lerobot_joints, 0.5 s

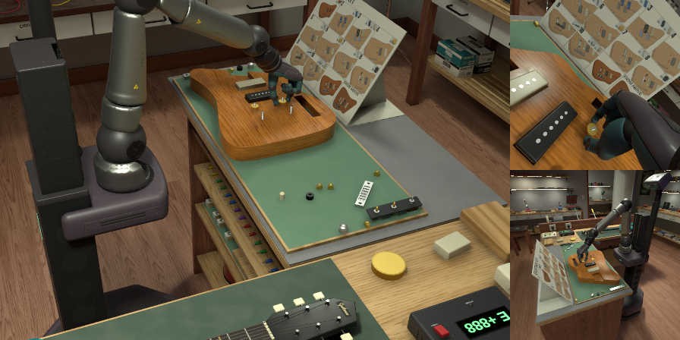R joints -22 13 -12 108 8 23 -8, 536 115 929, 0 -1 -100, 97 23 -1, 14, tips 15 27 125, 15 67 126, 7 43 71, -10 41 65, -21 40 59. Torso joints 558. Base. Camera -184 -1321 1831, 33 74 -58, 92 -39 2
{"j1.pos": -22.4, "j2.pos": 12.6, "j3.pos": -12.1, "j4.pos": 108.2, "j5.pos": 8.2, "j6.pos": 23.0, "j7.pos": -8.4, "grip.pos": 14, "thumb_x.pos": 15.1, "thumb_y.pos": 26.7, "thumb_z.pos": 124.5, "index_x.pos": 15.1, "index_y.pos": 67.5, "index_z.pos": 125.6, "middle_x.pos": 6.6, "middle_y.pos": 43.3, "middle_z.pos": 71.3, "ring_x.pos": -10.0, "ring_y.pos": 40.7, "ring_z.pos": 65.2, "little_x.pos": -21.3, "little_y.pos": 39.5, "little_z.pos": 58.8, "t1.pos": 557.9, "forward.pos": 0.0, "left.pos": 0.0, "turn_left.pos": 0.0}

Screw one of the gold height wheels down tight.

{"j1.pos": 8.1, "j2.pos": 20.9, "j3.pos": 11.5, "j4.pos": 97.2, "j5.pos": 37.5, "j6.pos": 47.7, "j7.pos": -80.0, "grip.pos": 14, "thumb_x.pos": 15.4, "thumb_y.pos": 27.1, "thumb_z.pos": 124.6, "index_x.pos": 15.0, "index_y.pos": 66.6, "index_z.pos": 125.9, "middle_x.pos": 6.6, "middle_y.pos": 43.2, "middle_z.pos": 74.0, "ring_x.pos": -10.1, "ring_y.pos": 40.8, "ring_z.pos": 66.0, "little_x.pos": -20.9, "little_y.pos": 39.6, "little_z.pos": 59.1, "t1.pos": 557.9, "forward.pos": -0.1, "left.pos": 0.0, "turn_left.pos": 0.0}
